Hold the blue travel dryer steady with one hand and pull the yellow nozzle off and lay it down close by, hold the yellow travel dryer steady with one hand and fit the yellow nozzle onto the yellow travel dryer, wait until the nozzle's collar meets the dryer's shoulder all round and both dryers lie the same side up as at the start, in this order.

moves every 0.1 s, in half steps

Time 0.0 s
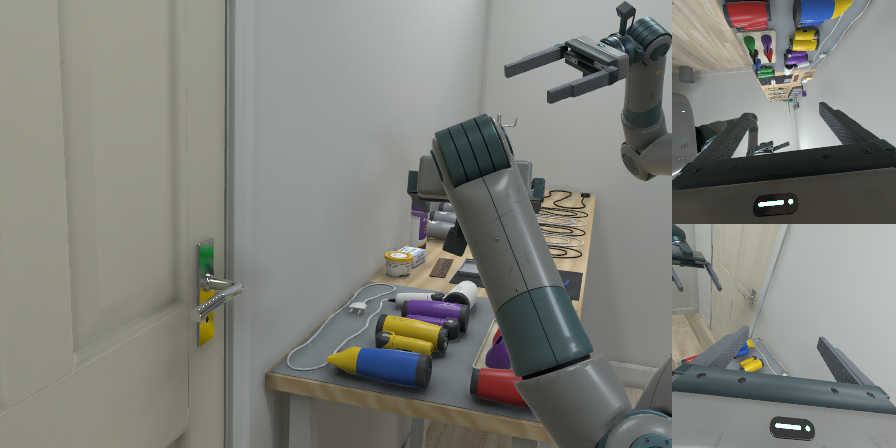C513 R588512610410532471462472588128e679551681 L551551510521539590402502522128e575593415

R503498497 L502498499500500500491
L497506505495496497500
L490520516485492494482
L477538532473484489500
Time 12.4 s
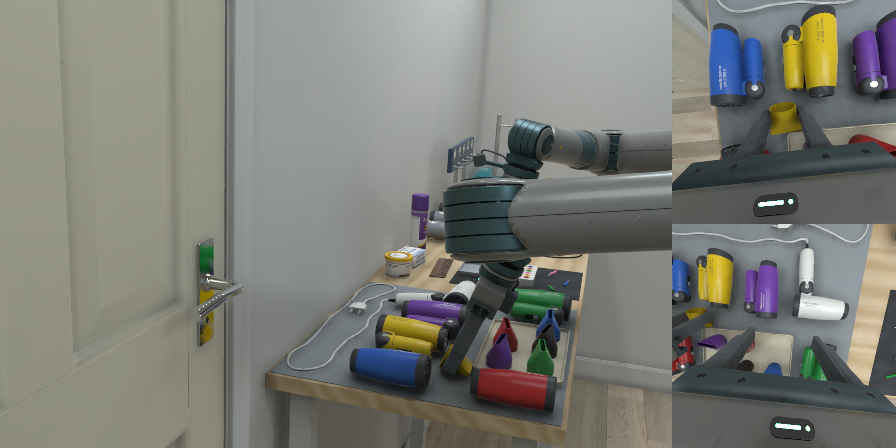C513 R582605620479598499539509592105e657551677 L556632564466593511529499596050e549548479

L499508496498498501513
hold
L502498499500500500500
hold
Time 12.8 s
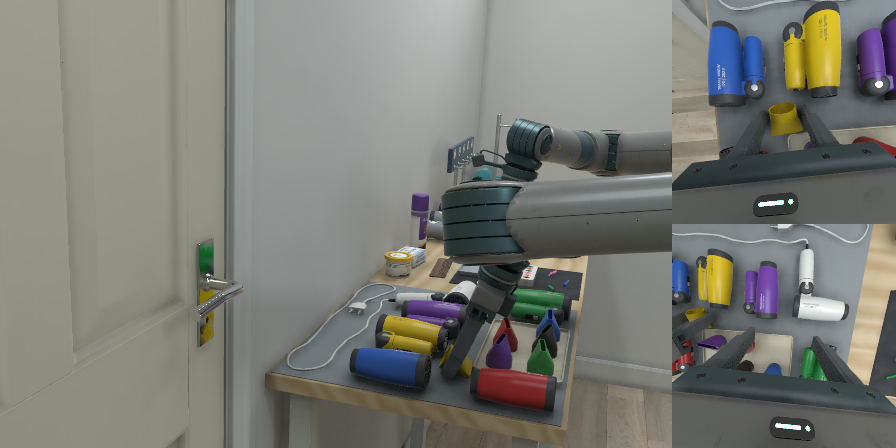C513 R581605621480598499539509592105e657551677 L555634563466593510529500596063e549549480

hold
hold
hold
R486502486500500497500e474502493 L502484496
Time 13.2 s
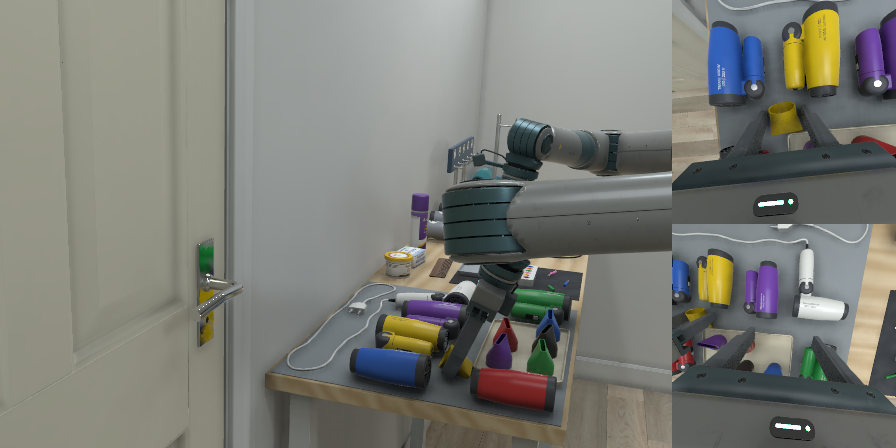C513 R581605620479598499539509592105e657551677 L555634564466593510529500596063e549549480

R467504472499498493500e441506481 L505468496
R442508451498498488500e407514468 L506444495
R422510439497498487500 L509430495
R411514428497500484500 L509414495501500502500
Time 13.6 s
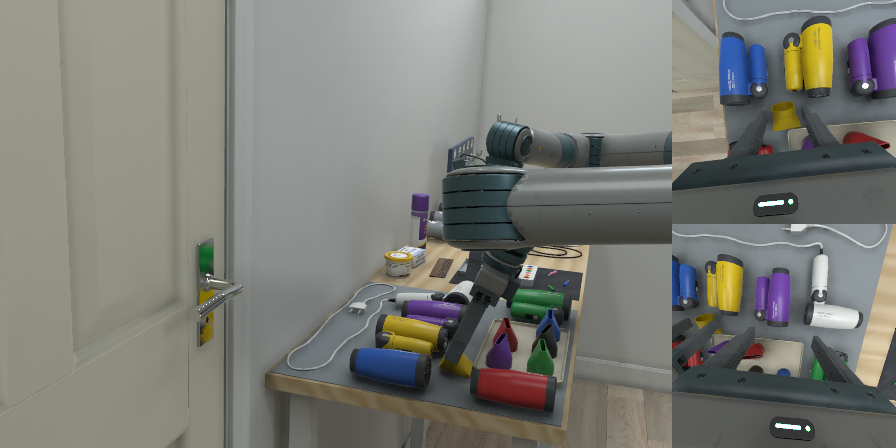C513 R574607615485599498538508592105e645553673 L556627563466593510529500596063e549545479

R405514425497500484500 L511410494501500504507
R403514422496498483500 L512422496504500512500
R402514420496498483500 L509444495506500521507
R402514420496498483500 L509472495507500528500
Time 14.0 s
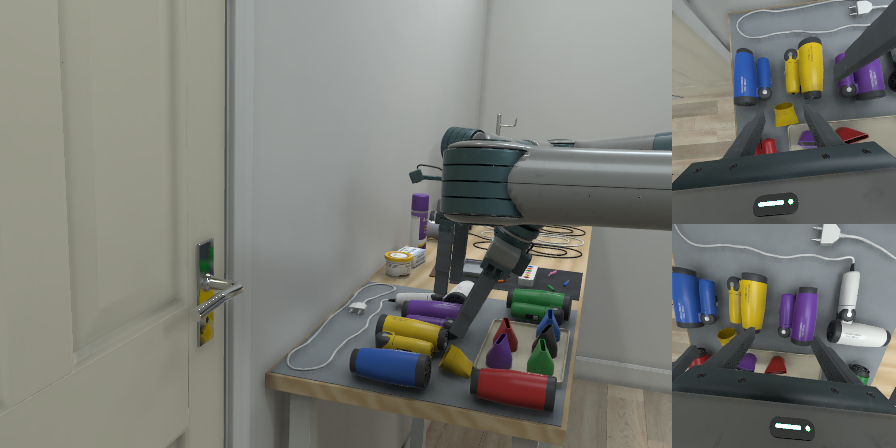C513 R556610601497600495539506592105e624556661 L558614563459590513529500596072e548537479

R400514421497498484500 L507488497508500532500
R404512423497500487500 L507496497508500529500
R412512430497500487500 L509498498509500526500
R429508442498500488500 L506498498506500521500
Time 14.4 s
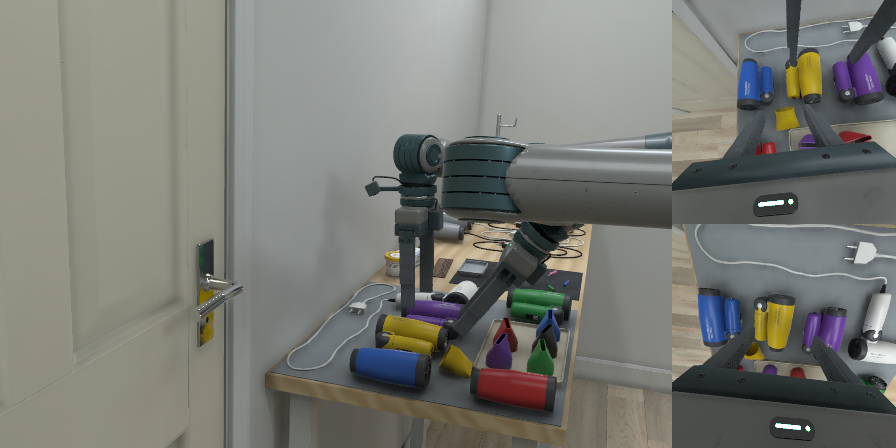C513 R540612589506600493539504592105e606557645 L559613562445582517529500596072e549536483

R447506458 L506500498505500516500
R469502474
R487500487500500500500
R496498495
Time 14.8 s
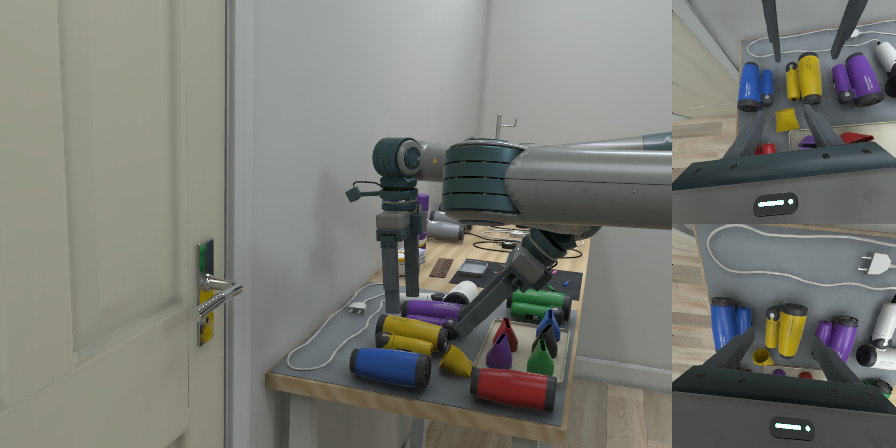C513 R535613585509599493539503592105e600556637 L559613562441579518529500596072e550538486

hold
hold
L500498497
hold
hold
L500498497
hold
L500498497
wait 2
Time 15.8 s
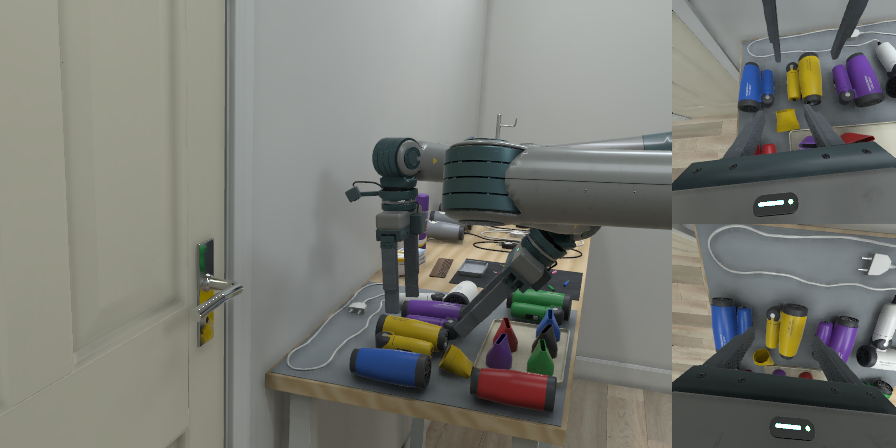C513 R535613585509599493539503592105e599556637 L559613562441579518529500596072e549537485

R503518497 L500518497500496500500
R505540496 L499538498500494500500
R506566495 L496562501500492500500
R503576495 L491572502500492500500
